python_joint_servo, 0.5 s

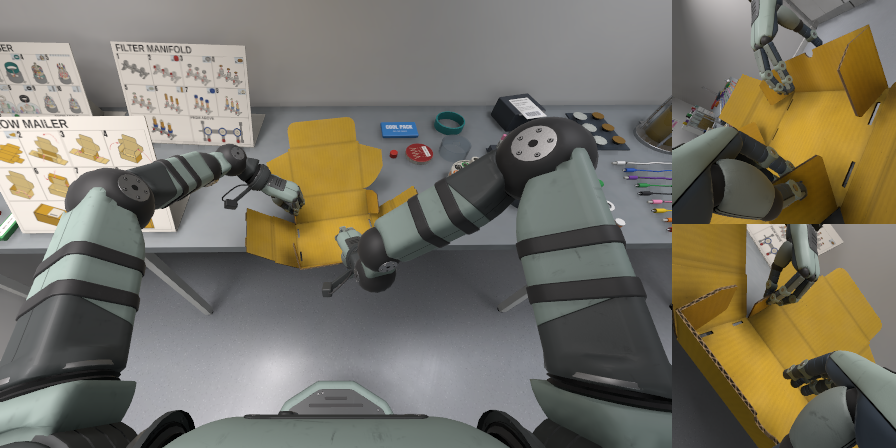R joints 108 6 46 120 45 49 -1, 456 -20 862, 16 4 -99, 95 27 17, 81, tips 13 -10 103, 17 88 105, 4 90 105, -11 90 102. L joints 96 18 27 52 -26 -55 -92, 586 114 867, 6 -15 -99, 17 98 -14, 0, tips 15 -36 104, 18 -46 106, 1 -42 104, -10 -39 101. Torso joints 743. Base. Head 0 55. Camera 128 1 1465, 57 0 -82, 0 -100 0
right.servo_j([1.893, 0.112, 0.810, 2.091, 0.782, 0.859, -0.019])
right.gripper.move(0.081)
right.move_thumb(0.013, -0.010, 0.103)
right.move_index(0.017, 0.088, 0.105)
right.move_middle(0.004, 0.090, 0.105)
right.move_ring(-0.011, 0.090, 0.102)
left.servo_j([1.669, 0.307, 0.479, 0.906, -0.446, -0.962, -1.614])
left.gripper.move(0.000)
left.move_thumb(0.015, -0.036, 0.104)
left.move_index(0.018, -0.046, 0.106)
left.move_middle(0.001, -0.042, 0.104)
left.move_ring(-0.010, -0.039, 0.101)
torso.move(0.743)
base.move(0.000, 0.000, 0.000)
head.move(0.000, 0.960)

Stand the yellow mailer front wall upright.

right.servo_j([1.873, 0.056, 0.849, 1.906, 0.823, 0.739, 0.007])
right.move_index(0.018, 0.089, 0.105)
right.move_middle(0.003, 0.090, 0.105)
right.move_ring(-0.011, 0.091, 0.102)
left.servo_j([1.890, 0.252, 0.282, 1.350, -0.375, -0.508, -1.813])
left.move_thumb(0.014, -0.071, 0.081)
left.move_index(0.015, -0.017, 0.088)
left.move_middle(0.004, -0.035, 0.100)
left.move_ring(-0.010, -0.037, 0.101)
torso.move(0.744)
head.move(0.000, 0.958)
